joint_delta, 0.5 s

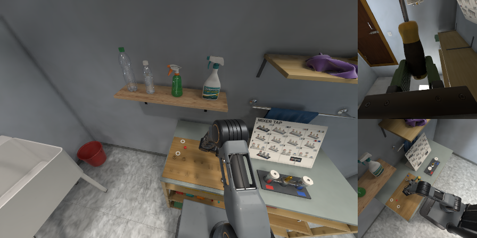R joints -16 54 104 -68 99 -19, 454 -68 196, -14 -99 1, 99 -14 4, 31. Torso joints 554. Base. Camera 21 184 808, 72 16 -68, 21 -98 0

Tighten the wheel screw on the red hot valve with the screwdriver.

R488523533432508525491
